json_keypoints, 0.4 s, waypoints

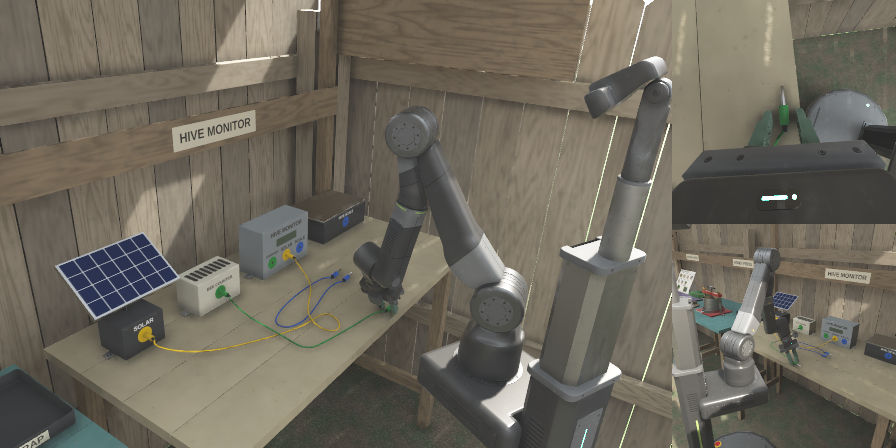R 384 66 17, 20 -46 -87, -91 -41 0, 34. Base. Camera -656 884 841, 78 -48 -40, -50 -86 4
{"arm": {"points": [359.6, 121.4, 120.6, 408.3, 77.3, 16.7, 359.5, 55.5, 16.8]}, "base": [0.0, 0.0, 0.000]}

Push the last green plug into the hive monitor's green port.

{"arm": {"points": [359.7, 121.5, 120.6, 393.0, 70.5, 16.8, 374.7, 62.3, 16.8]}}
